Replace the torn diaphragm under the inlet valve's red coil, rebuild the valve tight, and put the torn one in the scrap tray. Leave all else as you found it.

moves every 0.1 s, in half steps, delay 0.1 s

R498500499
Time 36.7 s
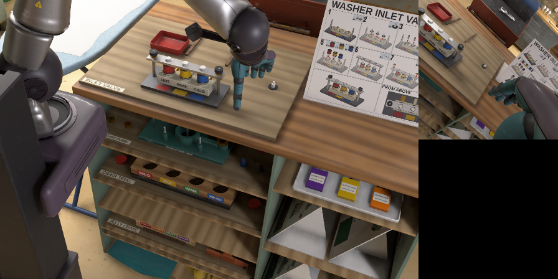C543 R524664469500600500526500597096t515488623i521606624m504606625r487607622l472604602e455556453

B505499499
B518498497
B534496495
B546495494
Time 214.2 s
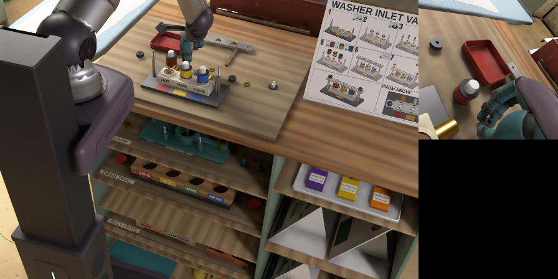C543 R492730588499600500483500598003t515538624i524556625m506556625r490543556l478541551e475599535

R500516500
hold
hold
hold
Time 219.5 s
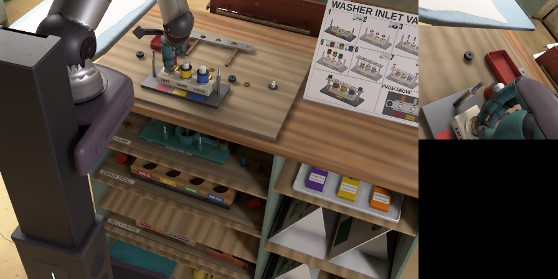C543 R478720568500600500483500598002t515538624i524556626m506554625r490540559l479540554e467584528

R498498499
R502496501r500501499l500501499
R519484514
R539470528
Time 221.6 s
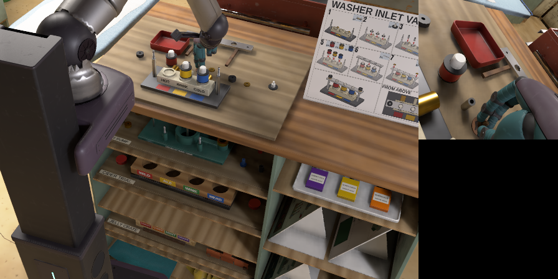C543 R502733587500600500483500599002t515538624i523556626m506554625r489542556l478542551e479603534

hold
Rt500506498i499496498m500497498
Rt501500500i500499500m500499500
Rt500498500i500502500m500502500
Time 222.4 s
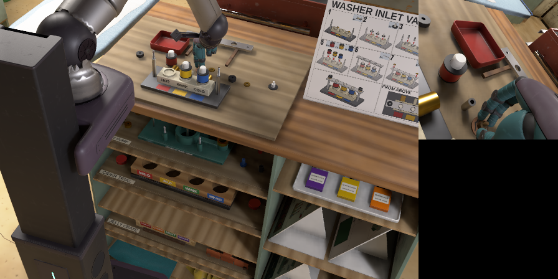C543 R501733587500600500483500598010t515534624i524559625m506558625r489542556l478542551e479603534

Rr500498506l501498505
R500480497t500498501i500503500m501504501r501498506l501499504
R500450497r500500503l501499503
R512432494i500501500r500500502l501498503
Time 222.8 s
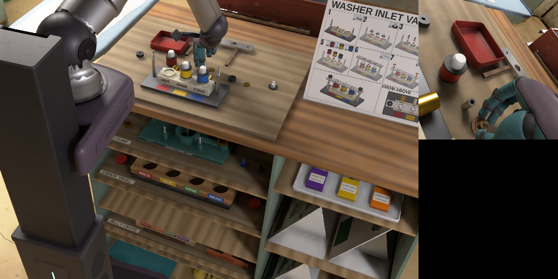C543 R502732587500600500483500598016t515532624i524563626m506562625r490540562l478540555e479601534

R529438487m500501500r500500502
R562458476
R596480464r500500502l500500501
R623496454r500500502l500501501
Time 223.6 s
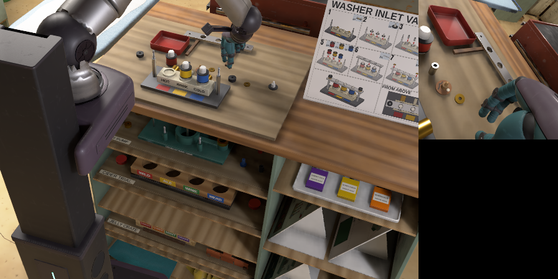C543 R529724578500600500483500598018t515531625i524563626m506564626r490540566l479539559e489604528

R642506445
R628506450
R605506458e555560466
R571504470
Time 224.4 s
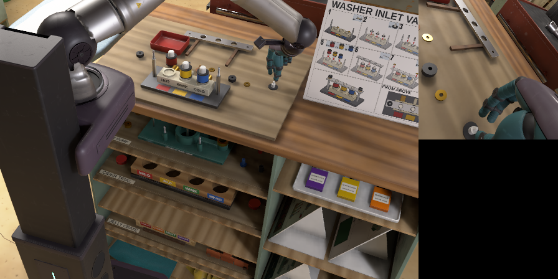C543 R558725568499600500483500598018t515531625i524563626m506564626r490540566l478539559e501617521

hold
hold
R498498499
hold
R497498500
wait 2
R497510498
R498524496
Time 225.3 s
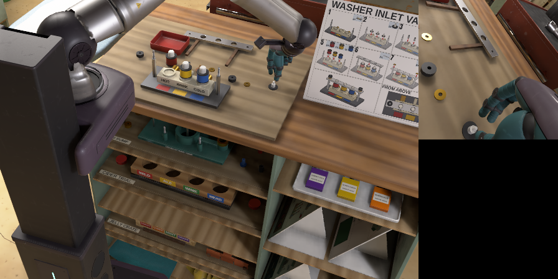C543 R558725568500600500483500598018t515531625i524563626m506564626r490540566l478539559e501618521

R498536496
R497540498
R497536498
R497526498t500506500i500494500m500494500
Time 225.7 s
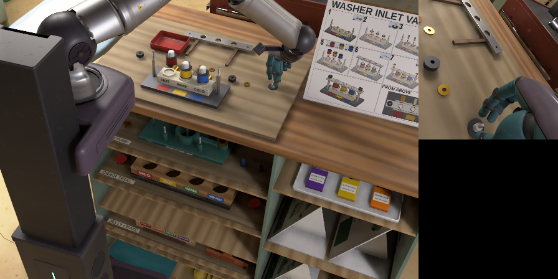C543 R557731567499600500483500598018t515531625i524563626m506564626r490540566l478539559e502622521

R498516499
Rt500506500i500494500m500494500
Rt500506500i500494500m500494500
Rt500501500i500494500m500494500
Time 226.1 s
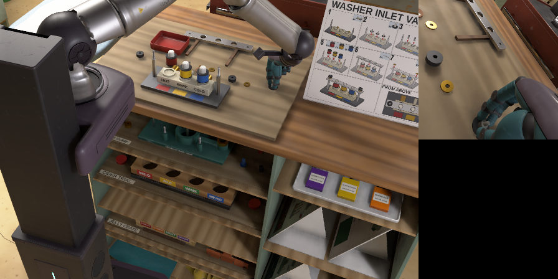C543 R558733568500600500483500598007t515536625i524557626m506558626r490540566l478539559e503624521

Rt501504498i500498499m500498499
Rt501511496i499497498m500497497r500500499l501501499
Rt502517494i498496497m499496496r500500497l501500497
R498498499t502517494i498494497m499494496
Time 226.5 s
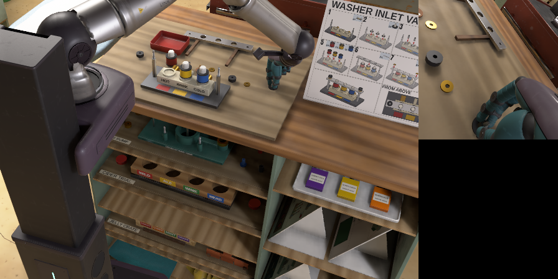C543 R558734568500600500483500598004t515537625i524556626m507556625r490540565l479539559e503624521

Rt501515495i498493497r500500497l501500497
R498494499r500500497l501500497
R494488498t501513495i498492497
R476472499r500500497l500500498
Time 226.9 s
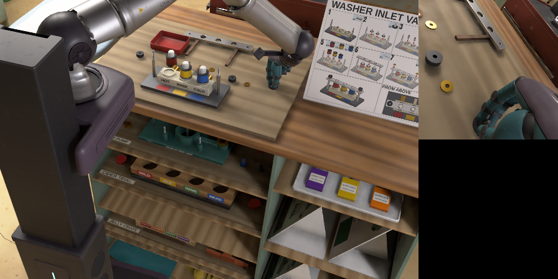C543 R558733567500600500483500599002t515539624i524556625m506556625r490540561l480539555e503624521

R451456499
R417446501m500494498r500501497l500501498
R390442501e446394513
R372444503e438390509
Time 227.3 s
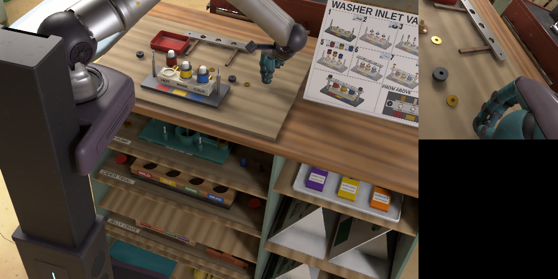C543 R548726568500600500483500599002t515539624i523556625m506556625r490540558l479540552e497611523

R364446502r499501499l500501499e435394504
R363446501
R361448500
R361446500r500501499l500501499
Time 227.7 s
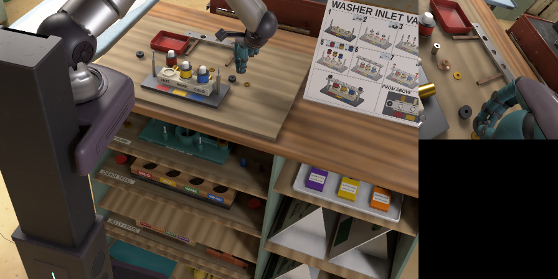C543 R527718568500600501483499599002t515539624i523556625m506556625r490541557l479541552e487595523

R361448500
R361448500
R364452499t500513495r500502499
R377462499
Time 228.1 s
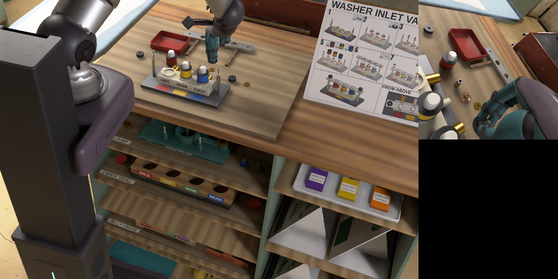C543 R508711568500600500483500599002t515539624i523556625m506556625r490542556l478542551e478585522

R391474500
R408488500
R418500500
R434518499
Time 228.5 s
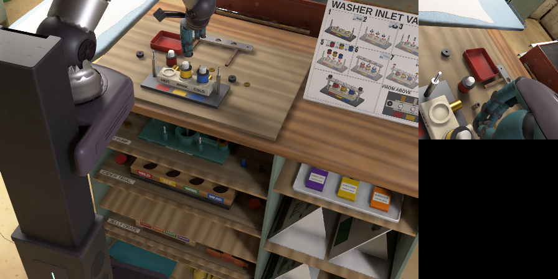C543 R489707568500600500483500599002t514539624i523556625m506556625r490543556l478542551e468576520

R446532500
R456544500500498500500
R462552497
R470554498t502514495
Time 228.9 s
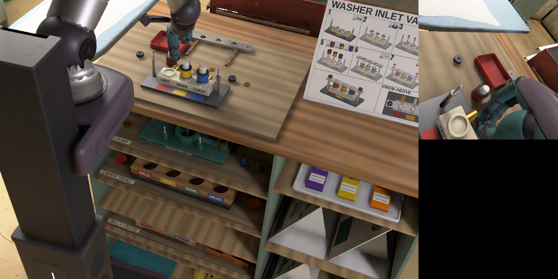C543 R481713569500600500482500598002t514539624i523556625m506556625r490543556l478542551e467579523

R474552498
R483538500
hold
R497508498
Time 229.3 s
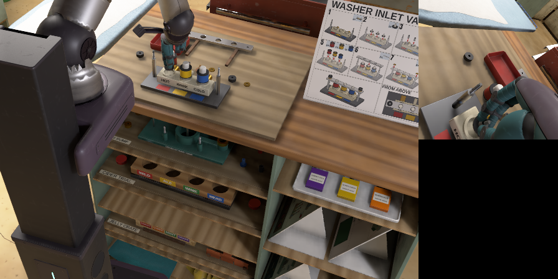C543 R478720569500600500482500598002t515539624i523556625m506556625r490543556l478542551e467584528

hold
hold
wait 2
R500502497
R499506494503500500500
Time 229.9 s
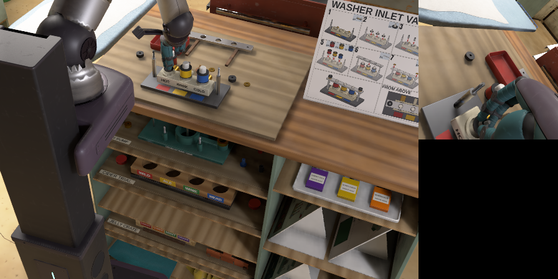C543 R478720569500600500482500598002t515539624i523556625m506556625r490543556l478542551e467584528

R499510494
R501512496
R500512497
R501510498
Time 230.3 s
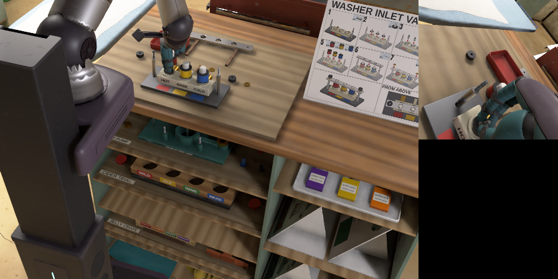C543 R478722568500600501482499598002t515539624i523556625m506556625r490543556l478542551e468586530

hold
hold
R500500497
hold
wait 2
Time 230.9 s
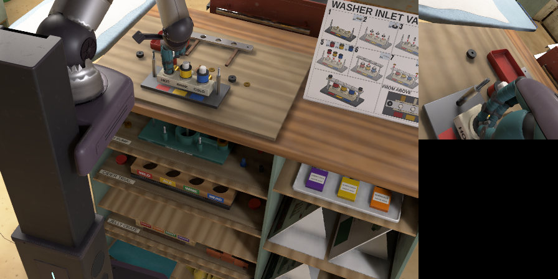C543 R478723568500600501482499598002t515539624i523556625m506556625r490543556l478542551e468586530

hold
hold
R500500497
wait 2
Rt501508498i499496499m500497499
Rt500501500i500499500m500499500
Rt500498500i500502500m500502500
Rt500496500i500504500m500504500
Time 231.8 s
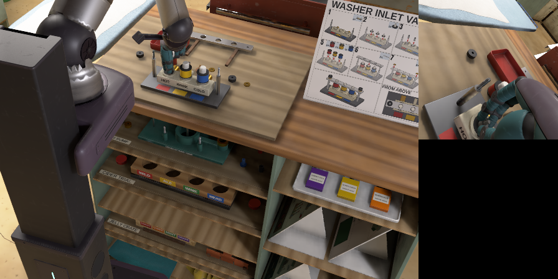C543 R478723568500600501482499598004t515538624i524557626m506556626r490543556l478542551e468587530

Rt500495500i500504500m500504500
Rt500496500m500503500
Rt500497500
Rt500498500
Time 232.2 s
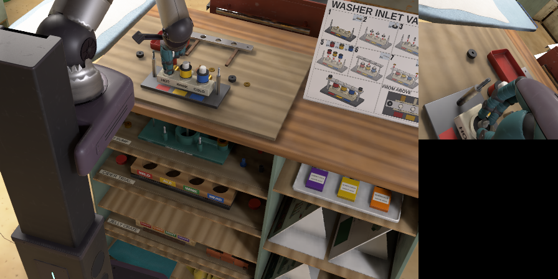C543 R478723568500600501482499598013t514534624i524561626m506561625r490543556l478542551e468587530

R500484497t500497500i500502500m500502500r500498504l500499503
R500456497r500499503
R503438502t501497500i500503500m501503500r500498507l501498506
R512446514r500499504l500499504
R523474529r500500504l500500503
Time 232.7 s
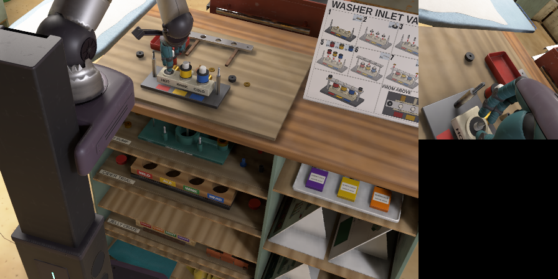C543 R478718568500600501482499598017t514531624i524563626m506563625r490542560l478540554e467582527

R539508551r500500502l500500502
R552532571497500500500r500500502
R560546581
R558548580r500500502l500500501
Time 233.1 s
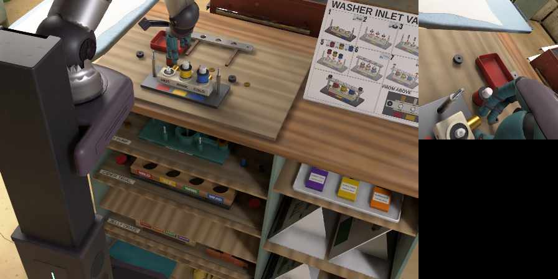C543 R484718577500600500482500598020t515530624i524565626m507564625r490541564l478540558e470586528

R550542567r500499501
R537530547r500499501
hold
R509506512l501499501
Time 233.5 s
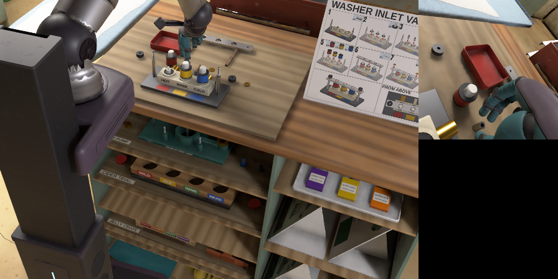C543 R492725587500600499482500598020t515530624i524565626m507564625r490540566l478540559e473594533

hold
hold
hold
R498512499
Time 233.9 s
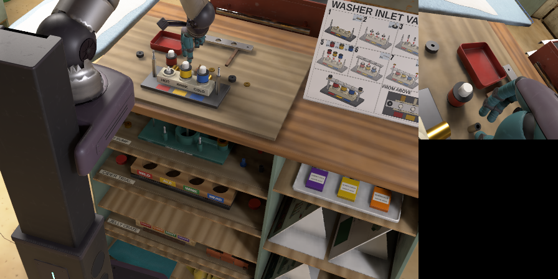C543 R492725588500600500482500598020t515530624i524565626m507564625r490540566l479539560e473595533

R498524499
R500536500
R500538500t500504501i500494500m500495500
R501534498
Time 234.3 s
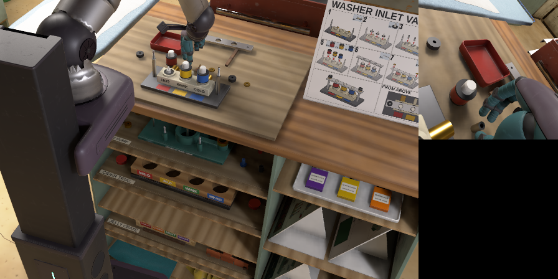C543 R492730589500600500482500598018t515530624i524564626m507563625r490540566l479539560e475598535

R500526497t500504500i500493500m500495500
R500516497t500506500i500495500m500495500
Rt500506498i500497499m500497499l500500499
Rt500504500m500497500l500501500
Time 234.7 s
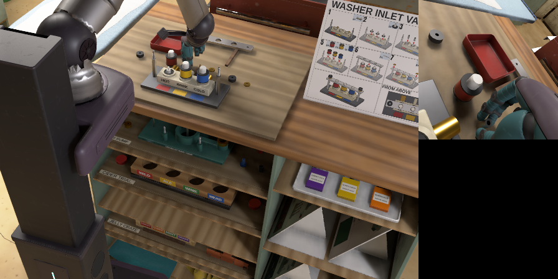C543 R492733588500600500482500598007t515535625i524557626m507557626r490540566l479539560e476601535

Rt500503499i499497499m500498499
Rt500507498i499494499m499496499r500500498l500500498
Rt501511496i499493498m499495497r500500497l500500497
Rt501509497i499494498l501500497
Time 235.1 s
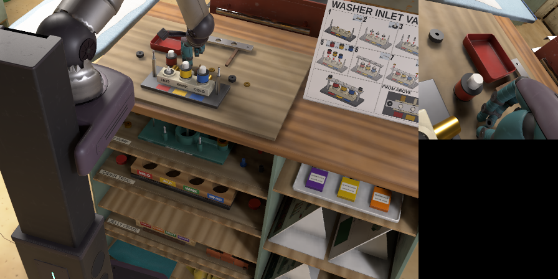C543 R492733588500600500482500598003t515538624i524555626m506556625r490540564l479539558e476601536

R500496497m500496498r500500497l501501497
R496486495t501507498r500500497
R485458479t501508498l500500498
R472430460r500500497l500500498
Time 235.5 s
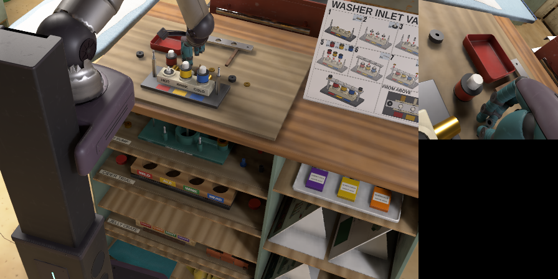C543 R492732588500600500482500598003t515537624i524554625m506556625r490540561l479540555e475600535

R458414439
R447416427t501506498i499496499m500497499r500501498l500501498
R444430424t501505498i499497499m500498499
R446448428t500504498r499502500
